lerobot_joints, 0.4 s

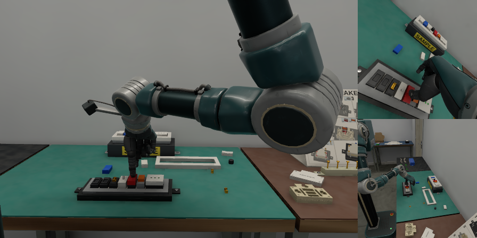R joints 6 33 -49 112 -3 -69 57, 403 -69 52, -3 1 -100, 100 1 -3, 33, tips 14 13 124, 15 79 125, 7 43 74, -10 40 66, -21 39 60. Torso joints 875. Base. Camera -224 -176 309, 98 -1 -19, -1 -100 2
{"j1.pos": 6.0, "j2.pos": 32.5, "j3.pos": -49.1, "j4.pos": 112.4, "j5.pos": -3.4, "j6.pos": -69.0, "j7.pos": 57.4, "grip.pos": 34, "thumb_x.pos": 13.5, "thumb_y.pos": 13.2, "thumb_z.pos": 124.4, "index_x.pos": 15.2, "index_y.pos": 79.2, "index_z.pos": 125.4, "middle_x.pos": 6.5, "middle_y.pos": 43.3, "middle_z.pos": 74.4, "ring_x.pos": -9.8, "ring_y.pos": 40.0, "ring_z.pos": 66.3, "little_x.pos": -21.0, "little_y.pos": 39.2, "little_z.pos": 59.7, "t1.pos": 874.7, "forward.pos": 0.0, "left.pos": 0.0, "turn_left.pos": 0.0}

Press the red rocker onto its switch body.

{"j1.pos": 5.4, "j2.pos": 33.3, "j3.pos": -49.8, "j4.pos": 114.2, "j5.pos": -5.7, "j6.pos": -69.6, "j7.pos": 59.0, "grip.pos": 32, "thumb_x.pos": 18.9, "thumb_y.pos": 15.5, "thumb_z.pos": 125.7, "index_x.pos": 15.2, "index_y.pos": 79.4, "index_z.pos": 125.4, "middle_x.pos": 6.5, "middle_y.pos": 43.3, "middle_z.pos": 74.5, "ring_x.pos": -9.9, "ring_y.pos": 39.8, "ring_z.pos": 65.9, "little_x.pos": -21.2, "little_y.pos": 39.3, "little_z.pos": 59.5, "t1.pos": 874.5, "forward.pos": -0.1, "left.pos": 0.1, "turn_left.pos": 0.0}
